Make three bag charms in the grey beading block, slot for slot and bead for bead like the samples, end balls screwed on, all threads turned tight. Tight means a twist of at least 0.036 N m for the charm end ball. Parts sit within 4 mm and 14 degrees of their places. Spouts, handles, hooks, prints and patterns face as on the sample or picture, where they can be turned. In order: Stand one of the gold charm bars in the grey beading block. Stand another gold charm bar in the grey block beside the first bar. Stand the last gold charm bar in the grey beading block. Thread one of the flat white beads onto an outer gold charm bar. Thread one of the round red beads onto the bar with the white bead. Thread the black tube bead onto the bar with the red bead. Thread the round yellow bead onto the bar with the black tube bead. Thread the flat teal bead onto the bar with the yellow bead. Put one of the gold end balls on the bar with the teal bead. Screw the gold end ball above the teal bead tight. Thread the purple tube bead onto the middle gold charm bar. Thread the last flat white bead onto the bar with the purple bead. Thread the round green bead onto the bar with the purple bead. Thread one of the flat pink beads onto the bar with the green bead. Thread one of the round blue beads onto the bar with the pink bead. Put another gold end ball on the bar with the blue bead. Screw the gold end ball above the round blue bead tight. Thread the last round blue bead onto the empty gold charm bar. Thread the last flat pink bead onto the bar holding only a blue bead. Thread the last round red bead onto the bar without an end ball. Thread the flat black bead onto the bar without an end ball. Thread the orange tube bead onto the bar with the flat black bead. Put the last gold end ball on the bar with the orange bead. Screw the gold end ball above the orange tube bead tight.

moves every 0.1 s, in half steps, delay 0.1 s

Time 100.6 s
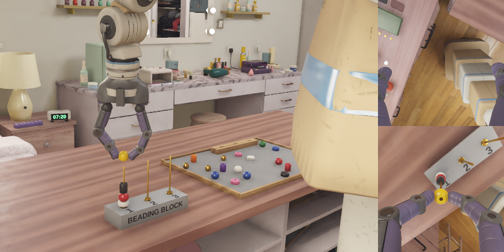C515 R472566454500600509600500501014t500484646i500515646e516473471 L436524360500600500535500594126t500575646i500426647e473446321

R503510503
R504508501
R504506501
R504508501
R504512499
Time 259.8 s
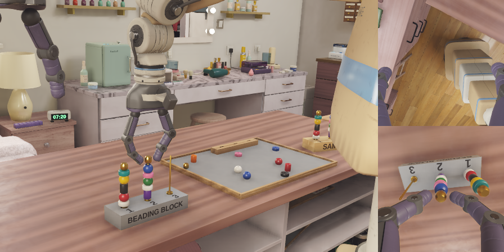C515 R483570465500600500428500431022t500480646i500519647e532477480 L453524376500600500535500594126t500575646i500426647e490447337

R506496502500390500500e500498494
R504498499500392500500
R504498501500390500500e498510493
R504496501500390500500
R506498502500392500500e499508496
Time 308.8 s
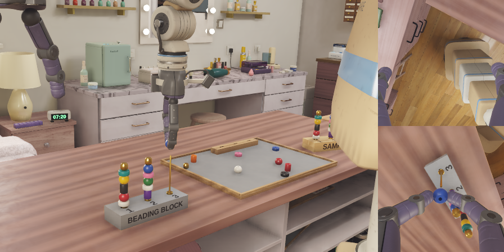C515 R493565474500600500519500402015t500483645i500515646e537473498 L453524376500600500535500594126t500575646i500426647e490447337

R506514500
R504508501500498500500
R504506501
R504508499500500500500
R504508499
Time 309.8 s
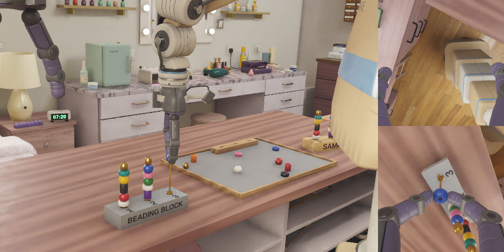C515 R494574473500600500519500402015t500483645i500515646e536479496 L453524376500600500535500594126t500575646i500426647e490447337

R504536501
R502540501
R502540501
R504534501
R504526501
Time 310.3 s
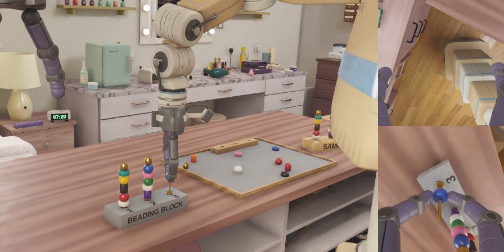C515 R494584474500600500519500402015t500483645i500515646e535486494 L453524376500600500535500594126t500575646i500426647e490447337

R504518499
R504512499
hold
hold
R502498501
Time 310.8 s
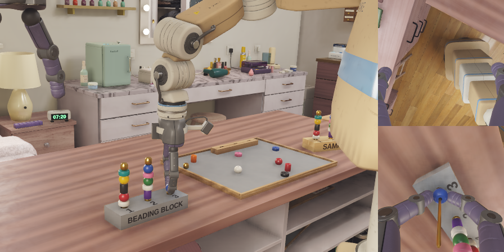C515 R494588474500600500519500402015t500483645i500515646e535488493 L453524376500600500535500594126t500575646i500426647e490447337

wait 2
Rt500502499i500497499
Rt500499500i500499500
Rt500498500i500502500
Rt500496500i500504500
Rt500494500i500508500
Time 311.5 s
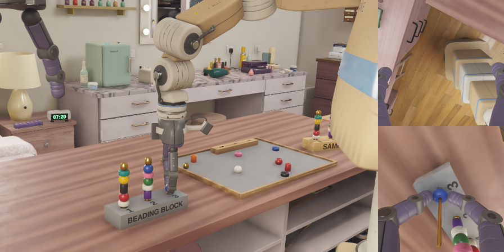C515 R494589474500600500519500402018t500481645i500516646e535488493 L453524376500600500535500594126t500575646i500426647e490447337

Rt500495500
Rt500498500
hold
R508496501
R516492504
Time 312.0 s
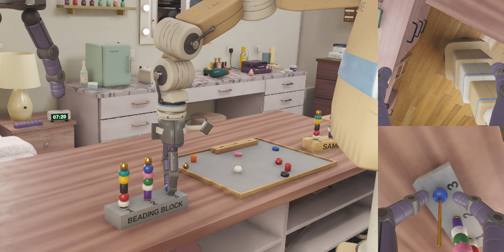C515 R494588474500600500519500402030t500476645i500523646e535488494 L453524376500600500535500594126t500575646i500426647e490447337

R527488514t500500501
R539484527500502500500
R550482544500510500500
R558482563498518499500
R559484579498526499500e548480575
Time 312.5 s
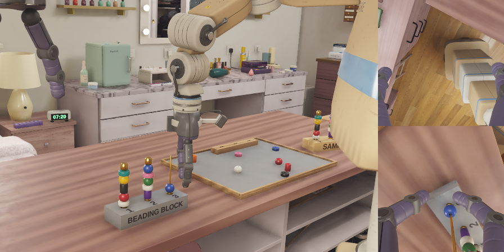C515 R502585481499600500514501401030t500476646i500523646e539485503 L453524376500600500535500594126t500575646i500426647e490447337

R558486587500530500500e551482571
R556488592501532498500
R552490593501532498500
R550492597501532498500
R546492595500530500500
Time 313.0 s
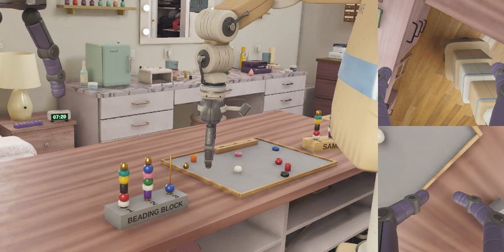C515 R517583505500600500486500401030t500476646i500523646e555482523 L453524376500600500535500594126t500575646i500426647e490447337

R544494597500530500500
R542494596500532500500
R543494598500532500500e549494528
R544496597500532500500
R543500594503532499500
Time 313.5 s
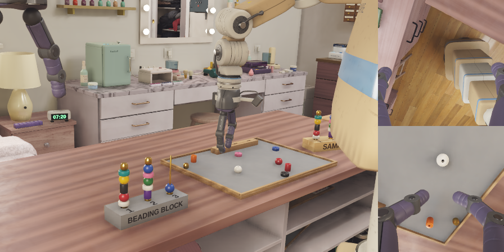C515 R528582531500600499458499409030t500476646i500523646e572481535 L453524376500600500535500594126t500575646i500426647e490447337

R540504589503530499500
R537506581502526501500
R534508572500520500500
R526510558500512500500
R519514541
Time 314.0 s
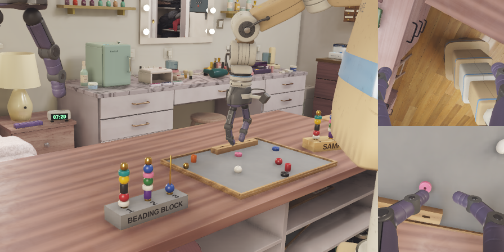C515 R538585555500600499438499422030t500476646i500523646e581484538 L453524376500600500535500594126t500575646i500426647e490447337

R514516526502502501500
R509514512
R506508502
hold
hold
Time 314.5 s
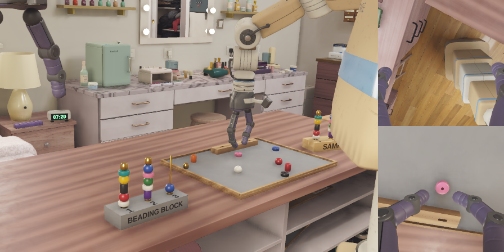C515 R540588559500600500437500422030t500476646i500523646e581486538 L453524376500600500535500594126t500575646i500426647e490447337

hold
hold
hold
R500496494
R498496493
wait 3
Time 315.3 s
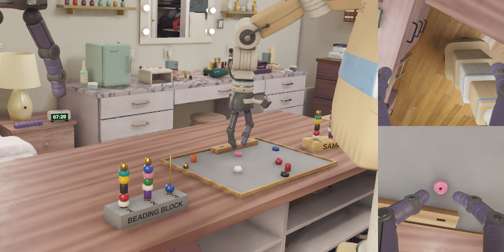C515 R539588559500600500437500422030t500476646i500523646e580486538 L453524376500600500535500594126t500575646i500426647e490447337

R503500497
R503506497
R501514496
R501520498
R501520498
R501516496
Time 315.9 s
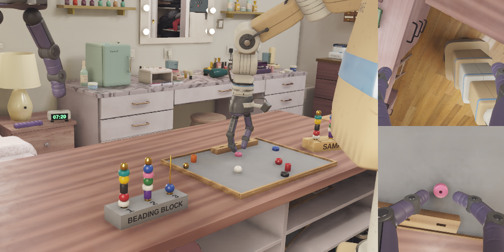C515 R540592559500600500437500422030t500476646i500523646e579489537 L453524376500600500535500594126t500575646i500426647e490447337

R501510496
R501504496
hold
hold
Rt500506500i500495500
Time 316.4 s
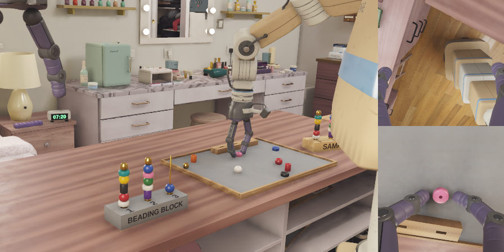C515 R539595559500600500437500422030t500476646i500523646e578491537 L453524376500600500535500594126t500575646i500426647e490447337

hold
hold
Rt500504499i500496500
Rt500504499i500496499
hold
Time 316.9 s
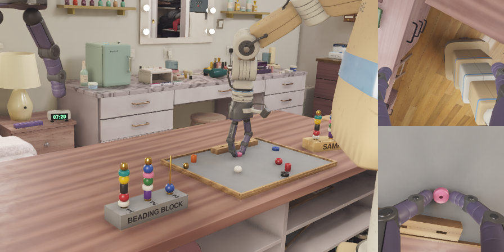C515 R539595559500600500437500422019t500482646i500518646e578491537 L453524376500600500535500594126t500575646i500426647e490447337

Rt500504499i500496499
R501488496
R500476494
R494460481500498500500
R486448467500494500500
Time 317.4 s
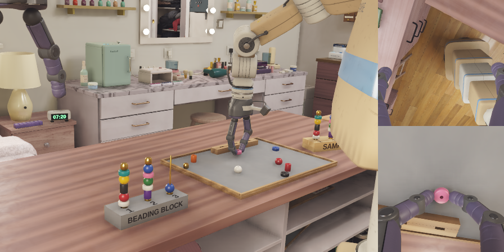C515 R539591558500600500437500422018t500483646i500518647e579488537 L453524376500600500535500594126t500575646i500426647e490447337

R474440444500484500500
R463442425501474498500
R455446414501466498500
R452452408500464500500
R451458406500464500500
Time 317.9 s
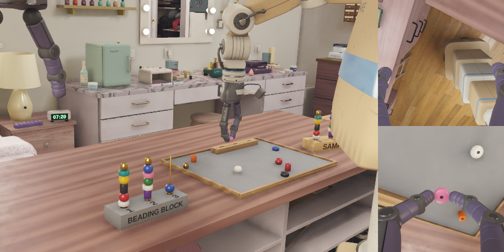C515 R528577539500600500458500409018t500483646i500518647e576480536 L453524376500600500535500594126t500575646i500426647e490447337

R450460403498462499500
R452464404498462499500
R450466401500462500500
R449468401500462500500e432476452
R450470403498464499500
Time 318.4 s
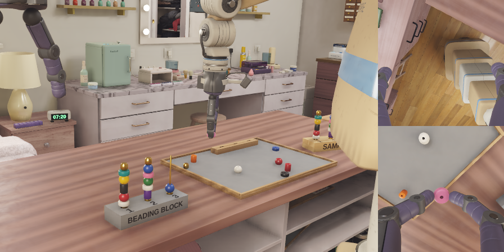C515 R514568513500600500492500400018t500483646i500518647e561474527 L453524376500600500535500594126t500575646i500426647e490447337

R450470403498464499500
R449472401500462500500
R452474404500462500500
R453478407500464500500
R458482417499472502500
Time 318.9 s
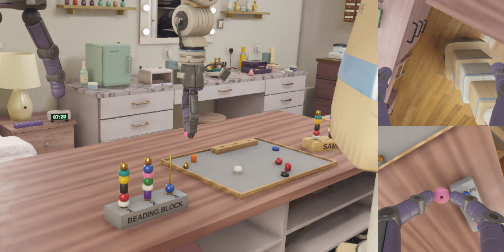C515 R502562490500600500523500403018t500483646i500518647e547471514 L453524376500600500535500594126t500575646i500426647e490447337

R463488425499480502500
R472496443499488502500
R480502456
R489506473
R496508488500500500500
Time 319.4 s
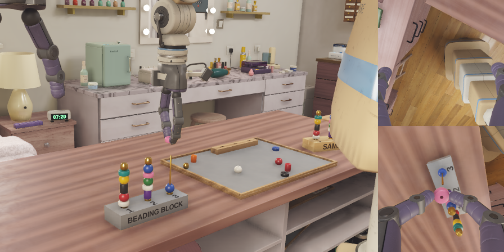C515 R492562473500600500536500407018t500483646i500518647e537472497 L453524376500600500535500594126t500575646i500426647e490447337

hold
hold
R504498501
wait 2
R508502503
R511506504
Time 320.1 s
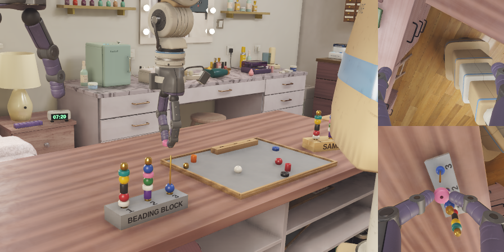C515 R492563473500600500536500407018t500483646i500518647e537472496 L453524376500600500535500594126t500575646i500426647e490447337

R511512504
R509516503
R506514502
R504508501
hold
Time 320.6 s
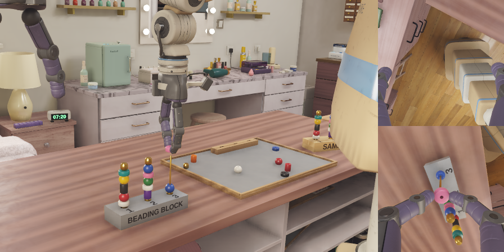C515 R493566474500600500536500407018t500483646i500518647e537475497 L453524376500600500535500594126t500575646i500426647e490447337

R504500499
hold
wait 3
R503498503
R505498504
hold
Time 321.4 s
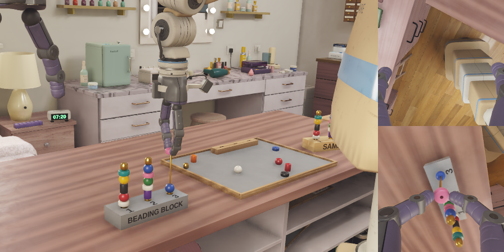C515 R493567474500600500536500407018t500483646i500518647e537475498 L453524376500600500535500594126t500575646i500426647e490447337

hold
hold
R504500501
R504504501
R504506501
R504506499
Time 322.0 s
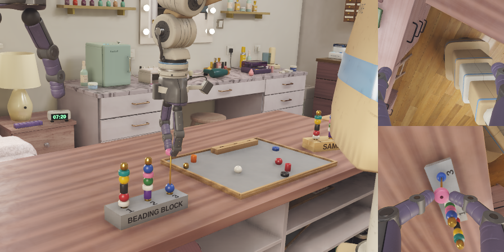C515 R494568474500600500536500407018t500483646i500518647e537475498 L453524376500600500535500594126t500575646i500426647e490447337

R504508499
R504512499
R504516499
R502518501
R502524501e493510489
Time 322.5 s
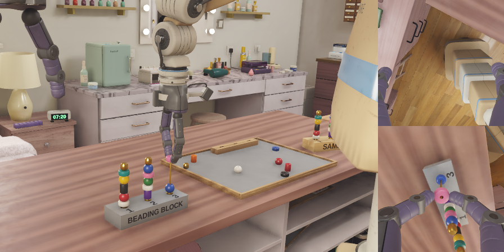C515 R494572474500600500536500407018t500483646i500518647e537478497 L453524376500600500535500594126t500575646i500426647e490447337

R504530499e493516489
R504534499
R504534501
R504530501
R502524501
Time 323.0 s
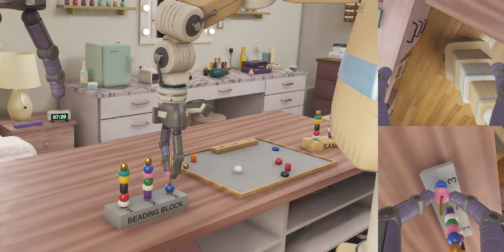C515 R494582474500600500536500407018t500483646i500518647e536484496 L453524376500600500535500594126t500575646i500426647e490447337

R503516499
R504508499
hold
hold
hold
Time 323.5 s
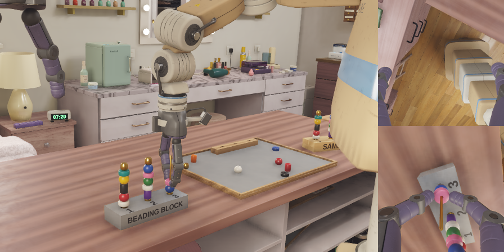C515 R494584474500600500536500407018t500483646i500518647e536486495 L453524376500600500535500594126t500575646i500426647e490447337

Rt500501500i500498499
Rt500501500i500499500
Rt500498500i500502500
Rt500496500i500505500
Rt500495500i500505500
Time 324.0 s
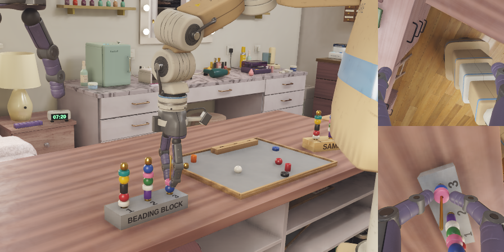C515 R494584474500600500536500407022t500481646i500520647e536486495 L453524376500600500535500594126t500575646i500426647e490447337

Rt500495500i500503500
hold
hold
R506494502
R509488505
